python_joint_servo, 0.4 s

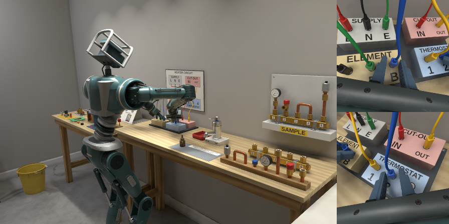R joints 89 35 -114 105 -142 35 63, 535 -43 74, 56 44 -70, 63 -78 1, 26. L joints 94 37 -121 110 -152 45 87, 537 101 73, 67 -25 -70, -36 -93 0, 26. Torso joints 430. Base. Camera -837 -1508 594, 65 73 -22, 74 -67 -4
right.servo_j([1.557, 0.603, -1.995, 1.834, -2.478, 0.604, 1.104])
right.gripper.move(0.026)
left.servo_j([1.636, 0.648, -2.112, 1.927, -2.645, 0.791, 1.518])
left.gripper.move(0.026)
torso.move(0.430)
base.move(0.000, 0.000, 0.000)

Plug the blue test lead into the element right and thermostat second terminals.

right.servo_j([1.586, 0.629, -1.998, 1.875, -2.459, 0.617, 1.097])
left.servo_j([1.675, 0.671, -2.126, 1.972, -2.629, 0.802, 1.519])
torso.move(0.428)
